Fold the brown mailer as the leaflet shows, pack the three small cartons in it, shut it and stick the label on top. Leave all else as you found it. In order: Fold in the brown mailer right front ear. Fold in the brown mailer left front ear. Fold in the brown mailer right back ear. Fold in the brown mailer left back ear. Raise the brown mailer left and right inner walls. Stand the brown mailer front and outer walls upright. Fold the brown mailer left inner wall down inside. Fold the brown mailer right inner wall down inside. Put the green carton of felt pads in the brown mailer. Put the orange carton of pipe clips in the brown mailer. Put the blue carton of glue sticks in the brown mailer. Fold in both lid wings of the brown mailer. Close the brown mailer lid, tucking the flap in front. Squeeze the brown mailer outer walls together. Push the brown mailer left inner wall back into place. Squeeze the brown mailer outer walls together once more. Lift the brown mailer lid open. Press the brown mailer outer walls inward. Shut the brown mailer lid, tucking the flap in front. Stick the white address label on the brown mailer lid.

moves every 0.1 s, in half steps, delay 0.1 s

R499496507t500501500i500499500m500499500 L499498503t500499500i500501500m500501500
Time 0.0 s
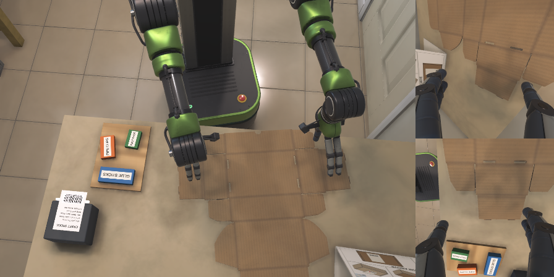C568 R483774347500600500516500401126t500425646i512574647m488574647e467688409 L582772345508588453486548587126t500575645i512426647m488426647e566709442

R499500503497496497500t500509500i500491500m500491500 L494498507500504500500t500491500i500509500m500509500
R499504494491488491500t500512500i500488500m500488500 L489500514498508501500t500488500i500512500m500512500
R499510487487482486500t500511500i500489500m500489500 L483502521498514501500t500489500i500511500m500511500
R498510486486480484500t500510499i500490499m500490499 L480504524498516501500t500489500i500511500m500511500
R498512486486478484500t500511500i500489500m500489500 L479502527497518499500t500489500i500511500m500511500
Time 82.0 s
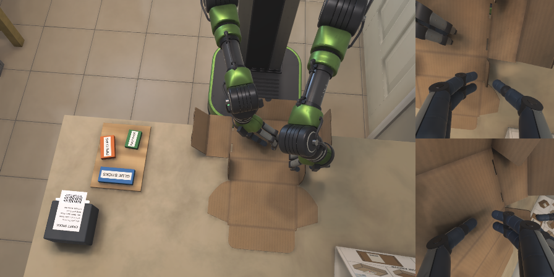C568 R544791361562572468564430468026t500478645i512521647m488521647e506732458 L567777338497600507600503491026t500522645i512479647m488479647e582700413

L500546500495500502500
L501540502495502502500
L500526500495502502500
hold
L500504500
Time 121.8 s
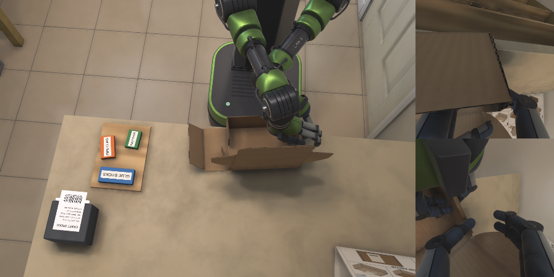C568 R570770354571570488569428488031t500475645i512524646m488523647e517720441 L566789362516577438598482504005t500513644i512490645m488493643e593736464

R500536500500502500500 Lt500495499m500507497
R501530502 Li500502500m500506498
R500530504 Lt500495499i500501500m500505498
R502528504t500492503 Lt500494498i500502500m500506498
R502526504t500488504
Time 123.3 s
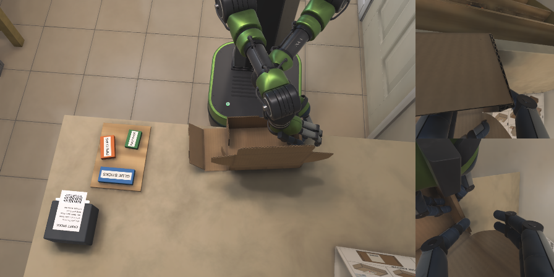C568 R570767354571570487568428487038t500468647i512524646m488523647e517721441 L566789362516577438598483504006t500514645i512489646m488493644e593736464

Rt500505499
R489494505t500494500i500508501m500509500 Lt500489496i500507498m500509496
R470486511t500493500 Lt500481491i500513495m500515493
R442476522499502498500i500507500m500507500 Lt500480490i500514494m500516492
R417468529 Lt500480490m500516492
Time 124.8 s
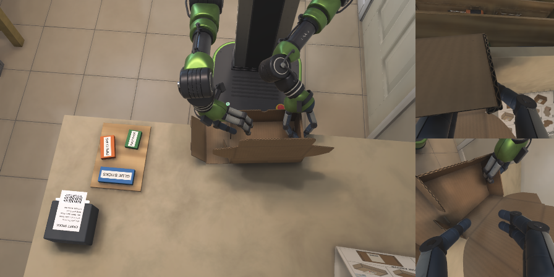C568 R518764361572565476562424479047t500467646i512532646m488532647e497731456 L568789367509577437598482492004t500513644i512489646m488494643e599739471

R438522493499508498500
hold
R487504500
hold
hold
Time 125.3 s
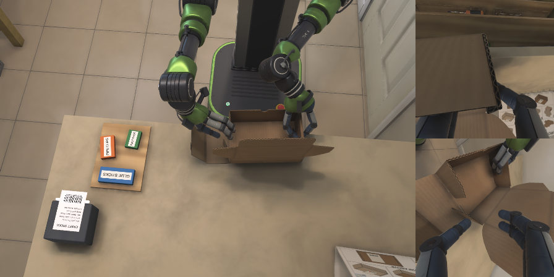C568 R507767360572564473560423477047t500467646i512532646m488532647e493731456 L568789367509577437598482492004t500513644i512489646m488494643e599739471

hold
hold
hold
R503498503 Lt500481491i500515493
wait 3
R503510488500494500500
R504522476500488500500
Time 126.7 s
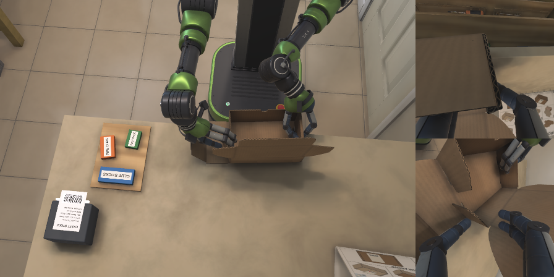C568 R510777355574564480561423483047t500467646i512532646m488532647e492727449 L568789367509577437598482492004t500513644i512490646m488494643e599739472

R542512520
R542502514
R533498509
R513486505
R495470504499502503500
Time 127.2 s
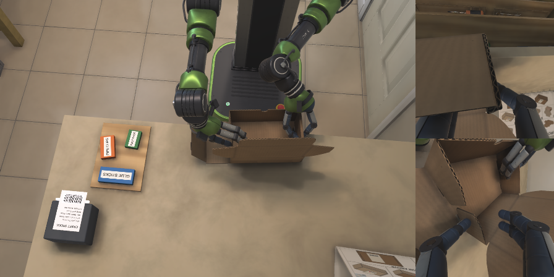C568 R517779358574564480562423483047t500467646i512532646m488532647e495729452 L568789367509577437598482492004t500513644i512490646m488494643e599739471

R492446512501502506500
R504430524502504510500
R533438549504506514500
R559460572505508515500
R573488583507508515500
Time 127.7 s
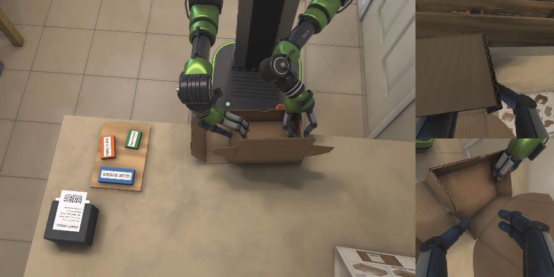C568 R519769363569569478566428480048t500467646i512532646m488532647e497731455 L568789367509577437598482492004t500513644i512490646m488494643e599739472

R571510580506508513500
R551532560
R532544541502502504500
R515544528
R507536525
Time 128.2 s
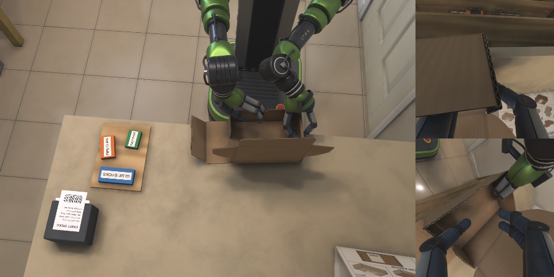C568 R530774376563574478570433475048t500467646i512532646m488532647e502736469 L568789367509577437598482492004t500513644i512490646m488494643e599739471

R506522524500502500500
R506510524500506500500
R507502521500510500500
R507502521500512500500
R507500521500512500500
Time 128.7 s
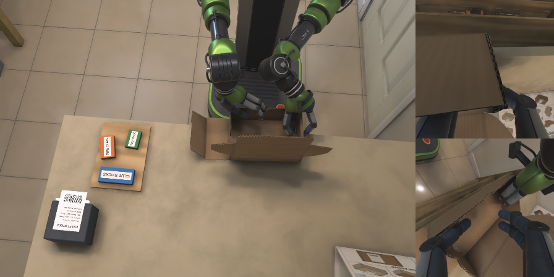C568 R531777380562575475569433472047t500467645i512532646m488532647e502738474 L568789367508577437598482491004t500513644i512490646m488494643e599739471

R506498517500512500500
R503492507 Lt500483493i500513495m500514493
R501482497 Lt500481491i500514494m500516492
R495470494
R489460496
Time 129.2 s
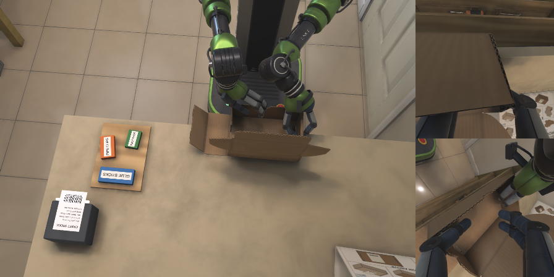C568 R532775381560575472567433468047t500467645i512532646m488532647e502738476 L568789367508577437598482491004t500513644i512491646m488494643e599739471

R483450501
R483448506
R487460506
hold
hold
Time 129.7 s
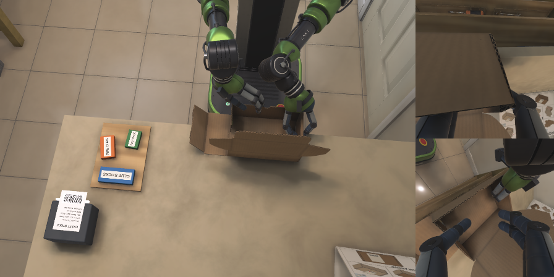C568 R529766382560575471567433468047t500467645i512532646m488532647e501738475 L568789367508577437598482491004t500513644i512491646m488494643e599739472

hold
hold
R480494514497512488500t500496500i500504500m500504500 Lt500485494i500510496m500512494
R459488525496522477500t500494500i500506500m500506500 Lt500495498i500504499m500504498
R443486535496530471500t500494500m500506500 Lt500501500i500499500m500499500
R440486536497534469500 Lt500502500i500498500m500498500
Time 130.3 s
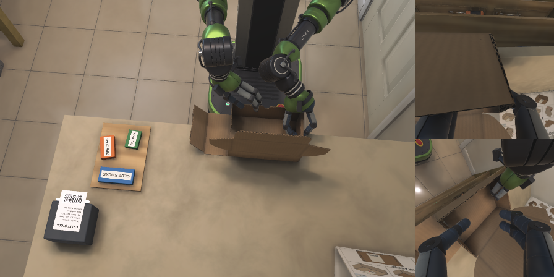C568 R526765383563571468562430465053t500464646i512535646m488534647e500738478 L568789367508577437598482491005t500513645i512490646m488493643e599739472

R442490537496534467500 Lt500503500i500497500m500497500
R445494538496534467500 Lt500504500i500496500m500496500
R449496538496534467500 Lt500510500i500488500m500487502
R453500541496536467500 L503496501t500508500
R453506541496536467500 L504480505m500490502
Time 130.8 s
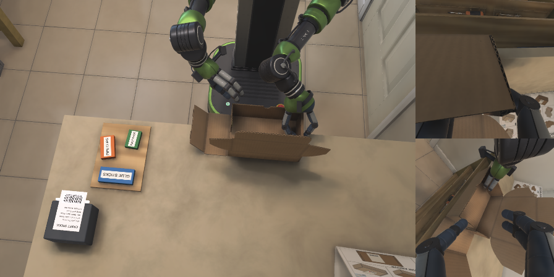C568 R513763391567553448531416455060t500461645i512538646m488538647e499740495 L568790367509578437598482491022t500522645i512482646m488484644e599739471

R454510543496536467500 L505458506501500502500t500501501
R457514541496534467500 L503432507504498505500m500497501
R460518538496534467500 L499414507509498511500
R462524533496534467500 L487418501517496519500
R465528529497534469500 L476434496525494526500
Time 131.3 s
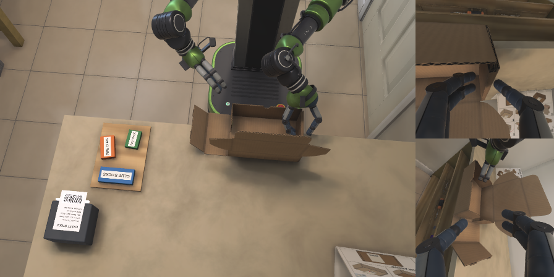C568 R504765398563537432501411454060t500461645i512538646m488538647e504740506 L568781368507579439598485491031t500525646i512476646m488477646e600739472

R469534523499532468500 L467454491530494532500
R471538518500530465500 L462468489534494535500t500501500
R475542512499528463500 L461476487534494535500
R477546508499526463500 L461480487534494535500
R479552503498526466500 L463484486534492535500
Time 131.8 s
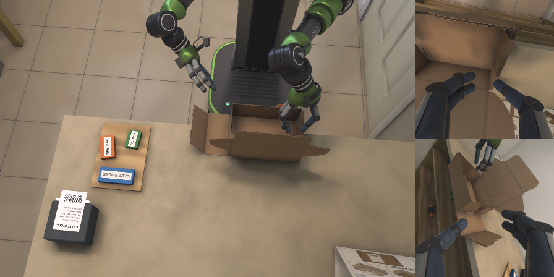C568 R497772402553521418469415458060t500461645i512538646m488538647e510738512 L562771366491590457600508495032t500525646i512476646m488477646e595737463

R484556499498528466500 L462486489534492535500
R484558494498530466500 L461488487534494535500
R486560493495534465500 L461494487532494536500
R488560492496536467500 L459506488532494536500
R488560492497538469500 L457524489533492533500
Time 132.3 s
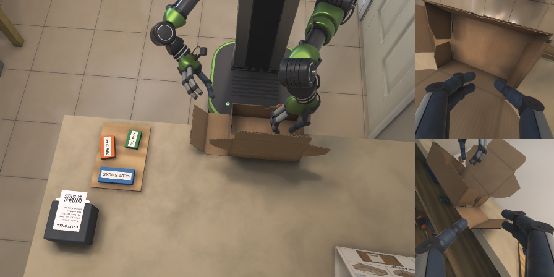C568 R493784401537505407438427471060t500461645i512538646m488538647e511738511 L552769364467592480593535506032t500525646i512476646m488477646e591731448

R490558492498540470500 L462556493525494526500
R490554493498538472500 L468584497516496517500
R492538497500528480500 L477594502
L484586503
L488570503
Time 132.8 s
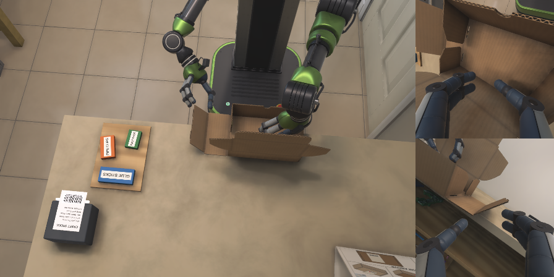C568 R490794399515499401421440489060t500461645i512538646m488538647e511738512 L544781363454589492587546515032t500525646i512476646m488477646e590728443

R501500502 L491554504
L495542502
L496532502
L497520503t500501500
hold
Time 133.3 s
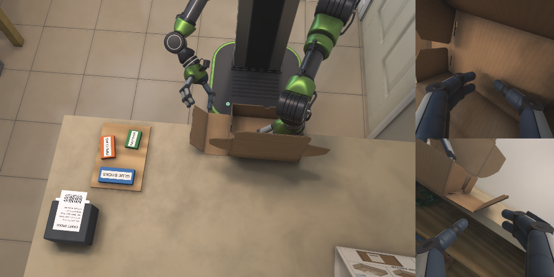C568 R490795399512499401420441491060t500461645i512538646m488538647e511738512 L543792363454589492587547516029t500522645i512476646m488477646e590728443

Lt500505502
Lt500508503
Lt500510503
Lt500512504
Lt500513504
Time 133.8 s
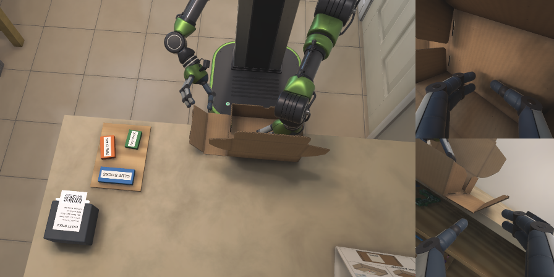C568 R490795399512499401420441491060t500461645i512538646m488538647e510738512 L542793363454589491587546515025t500518643i512476646m488477646e589728442

R501500493 L499512503t500514504
R503500477500502500500 Lt500515504
R502500462501504502500 L499516503t500517504
R503500453503504501500 L499518503t500518505
R503502453503504501500 Lt500519505
R502502457 L500520504t500520505
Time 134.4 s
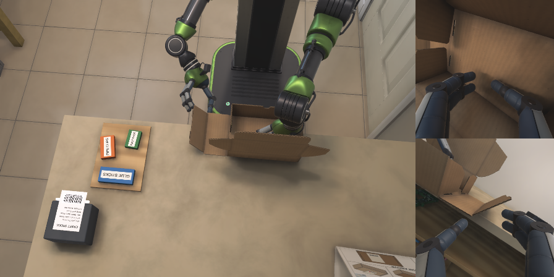C568 R490795394510499401420441492060t500461645i512538646m488538647e508739510 L542793363454589491587546515026t500519643i512476646m488477646e589727442

R503498463507498506500 Lt500521505
R503490472513488514500 Lt500522505
R501480478520480524500 Lt500523505
R501478482524476529500 Lt500524505
R500476485522478534500 Lt500525505
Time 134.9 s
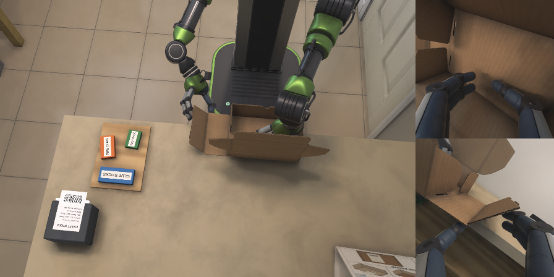C568 R491794387515506401424436485060t500461645i512538646m488538647e505740506 L542792363454589491587546515026t500520644i512476646m488477646e589727442

R502476486518480536500 L502522504t500526504
R506474484514480540500 Lt500527504
R508474483512482541500 Lt500528504
R510474482507482541500
R514474483501482541500 Lt500529504
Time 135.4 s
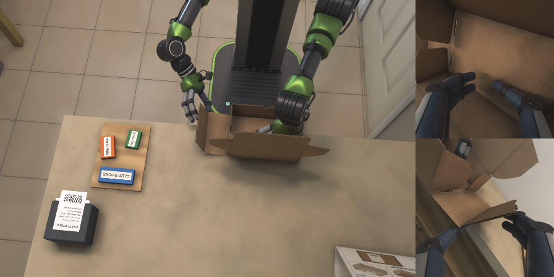C568 R492789384526526407450421465060t500460645i512538646m488538647e503740505 L542792363454589491587546515028t500521645i512476646m488477646e589727442

R519476483492482541500t500501500
R523478483484482538500 Lt500530503
R526480484479482536500 Lt500530503
R526482484476480535500 Lt500531503
R527486483475480533500t500502500
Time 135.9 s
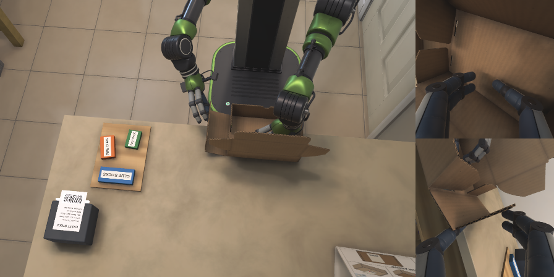C568 R495785381529527408476409466061t500460645i512538646m488538647e503740506 L542792362454589491587546515029t500522645i512476646m488477646e589727442

R528490485475478531500
R528492485472478530500 Lt500531502
R528494485471478528500
R530494484474476529500
R531494486479474531500t500502500 Lt500531502
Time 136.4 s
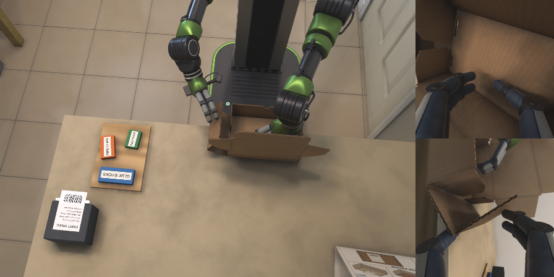C568 R501782378540516410504401484060t500460646i512538646m488538647e502740506 L541792362454589491587547515030t500523645i512476646m488477646e589727442

R534492487485474535500
R535492486492474536500
R538492487498478538500
R541492488501482541500
R540494491504486542500 Lt500530503
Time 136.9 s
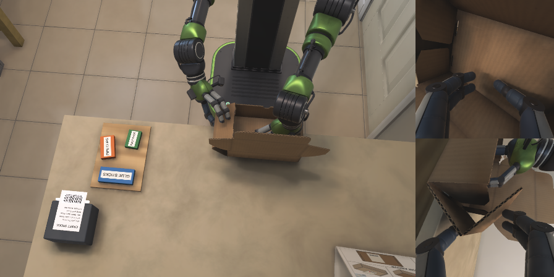C568 R507781376551519416529404495060t500460646i512538647m488538647e501740505 L541792362454589491587547515030t500524645i512476646m488477646e589727442

R541494493506490543500t500502500
R539496493507496545500
R539498493505498546500t500502500
R532500494504500538500
R521500497502500523500
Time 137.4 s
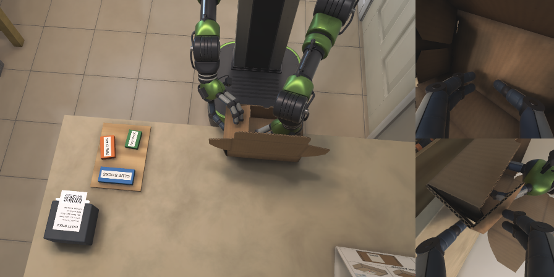C568 R515780375546540421560420495060t500461645i512538647m488538647e499740504 L541792362454588491587547515030t500524645i512476646m488477646e589727442

hold
hold
hold
hold
R503504497502500499500t500501500i500492500m500491500
R500508496503498501500i500488500m500488500
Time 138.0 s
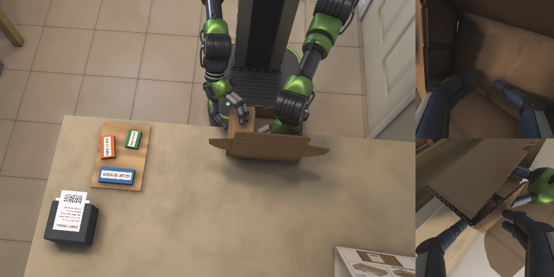C568 R516780375543544421566425494060t500461646i512538647m488538647e499740503 L541792362454588491587547515030t500524645i512476646m488477646e589727442

R502512495507496515500i500499500m500500499
R504514494509496529500t500507499i500501499m500501499
R506514493510496542500
R506516493512496545500t500509499i500497500m500496500
R504516494511496548500t500505500i500495500
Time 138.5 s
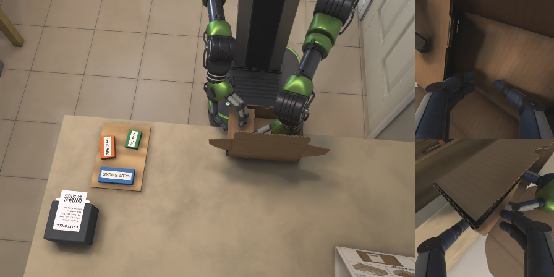C568 R516783374537554424577437492050t500466645i512535646m488533646e499740500 L541792362454588491587547515030t500524645i512476646m488477646e589727442

R504516494511496548500i500493500 Lt500529503
R504518494513498547500i500493500m500498500 Li500500501
R506518493513498547500t500502500i500495500
R506516493513498547500t500504500i500495500m500497500
R506514493512498545500i500495500m500496500
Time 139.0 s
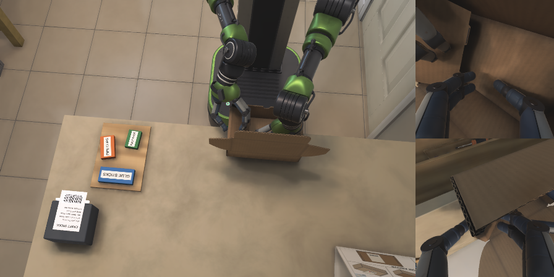C568 R517785374520568430592463491042t500471645i512531646m488529646e500740494 L541792362454588491587547515030t500524645i512476647m488477646e589727442

R505510496508500532500t500504500i500494500
Rt500504499i500494499m500496499
Rt500506498i500493499m500496499
Rt500507498i500493499m500495499
Rt500507498m500496499
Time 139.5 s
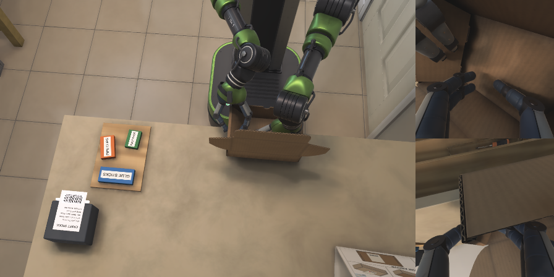C568 R517787373506574433598483490033t500475644i512527646m488524646e502740489 L541792362454588491587547515030t500524645i512476647m488477646e589727442

R502500499t500508498i500493499m500496499 L502502499
Rt500509498i500492498m500496499
Rt500509498m500496500
Rt500509498i500490498m500495499
R503498501t500509498i500490498m500494499 L506512504t500521501
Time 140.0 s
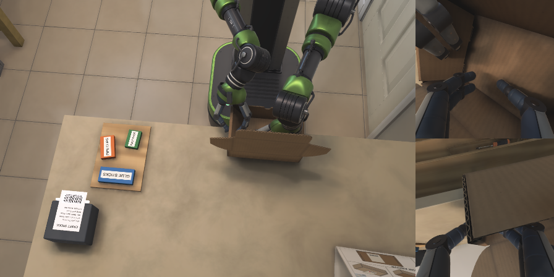C568 R517787373506574433598483490024t500480644i512524646m488519645e502740489 L541790362454589492587547516037t500531647i512476647m488477646e588727441

Rt500504500i500494500m500497500 Lt500518501
Rt500500501i500498501m500500501 Lt500516501
Rt500498501i500501501m500502501 Lt500514501
R502504499502500510500 L511528510t500512501
R504508498505500522500t500499500 L518544516t500511501
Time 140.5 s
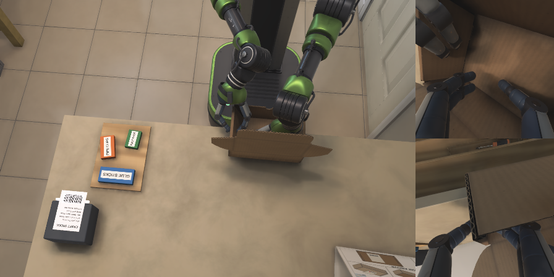C568 R517787373506574433598483490022t500480645i512522647m488518646e502740489 L541790362454589491587546515039t500533647i512476647m488477646e589727441

R505508496507500525500t500499500m500502500 L519548518501500502500t500510501
Rt500499500 Lt500513502
Ri500499500
Rt500499501 L500532513t500521505
Rm500501501 Lt500523505
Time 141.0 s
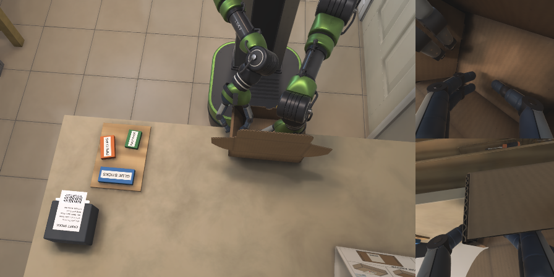C568 R518788372497577436599495489026t500478645i512523647m488520646e504740486 L544793362454588491587547515026t500519643i512476647m488477646e590728443

Lt500525505
R500502500502500504500t500503499i500497499m500498500 Lt500526505
R503506501504500514500t500511496i500491497m500492497 Lt500527505
R505508502506500524500t500519492i500484495m500486495 Lt500529505
R503510501507500530500t500516494i500486496m500489496
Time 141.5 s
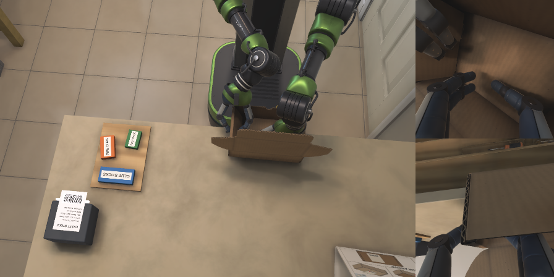C568 R517788373494577437599499489020t500481645i512520646m488516645e504739485 L544793362454588490587547515026t500520643i512476647m488477646e590728443

R498508501506500528500t500516493i500488496m500492497 Lt500529505
R493508503506500524500t500518492i500486495m500492497 Lt500529505
R488508503506500517500t500520491i500485495m500491497
R486508504t500519491i500484495 Lt500529505
R485508505i500483494 Lt500530505
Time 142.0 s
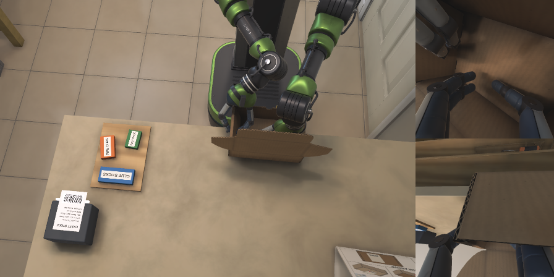C568 R517789372482577439598515490017t500482644i512520645m488514644e507739481 L544792362454588490587547515027t500520644i512476647m488477646e590728443

R485508505i500482494
Lt500531504
hold
R486510504t500516492i500480493m500488495 Lt500532504
hold
R488510503 Lt500533504
R493510503
R497510503
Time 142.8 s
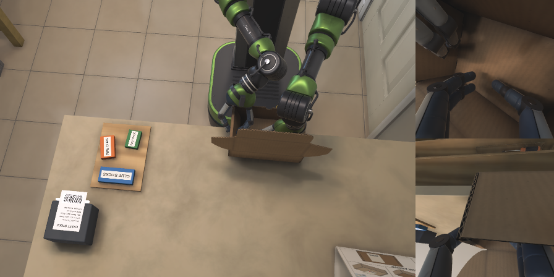C568 R517788373482577439598515490017t500484643i512522646m488515644e507739482 L544792362454588490587547515027t500520644i512476647m488477646e590728443

Lt500534503
hold
Lt500534503
hold
hold
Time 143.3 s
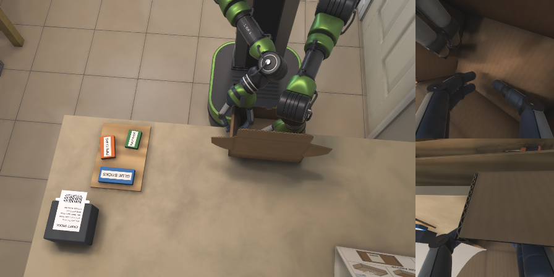C568 R517788372481577439598515489017t500483643i512521645m488515644e507739481 L543792362454588490587547515029t500522644i512476647m488477646e590728443

R493504503500500496500
R491500504500500487500
R491496504498500481500
R491494504498500481500 Lt500534503
R493494503499502483500t500515494i500481494m500487495
R493492503500502485500
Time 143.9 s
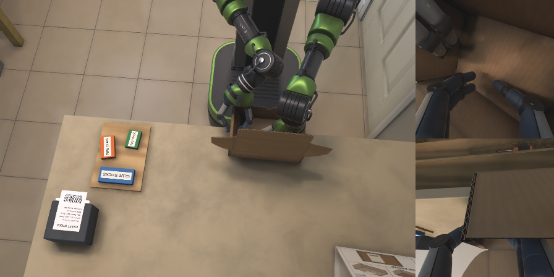C568 R517788373489578439599506490016t500485643i512521645m488515644e505739483 L543792362454588491587547515029t500522644i512476647m488477646e590728443

R495492502500500489500
Rt500515494i500480493m500484494
hold
hold
hold
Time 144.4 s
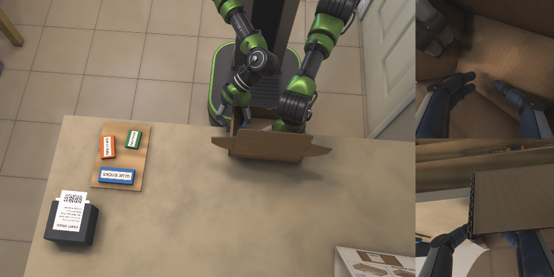C568 R517788373495579439599498490015t500485643i512519646m488515645e504739485 L543792362454588491587547515029t500522644i512476647m488477646e590728443

R493492503499502498500
R491490504498502496500
R488488503498502495500
R488488503m500483493 Lt500535503
R490488502498500496500
Rm500482492
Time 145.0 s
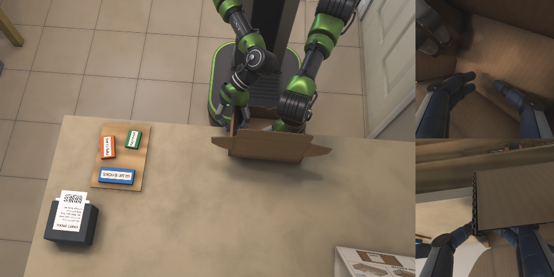C568 R516787373497579438599496489012t500487643i512518646m488515645e504740486 L543792362454588491587547515029t500522644i512476647m488477646e590728443

Ri500481492
Rt500512495 Lt500535502
Rm500481491
hold
Rt500511495
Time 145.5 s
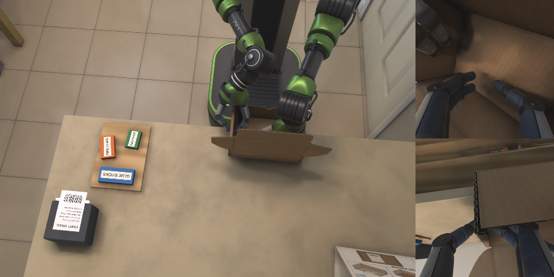C568 R516787373498579438599495490011t500488643i512518646m488515645e504740486 L543792362454588491587547515029t500523644i512476647m488477646e590728443

hold
hold
Lt500534503
hold
hold
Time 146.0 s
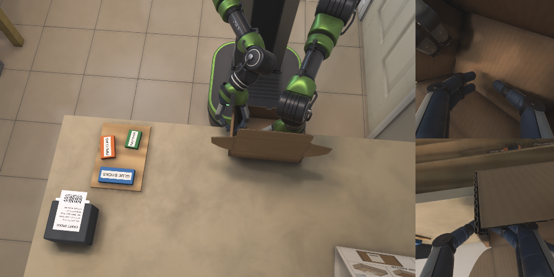C568 R516787373498579438599495490010t500488643i512517646m488515645e504740486 L543792362454588491587547515029t500523644i512476647m488477646e590728443

Ri500483493m500481491
hold
Lt500533503
hold
Rt500510496
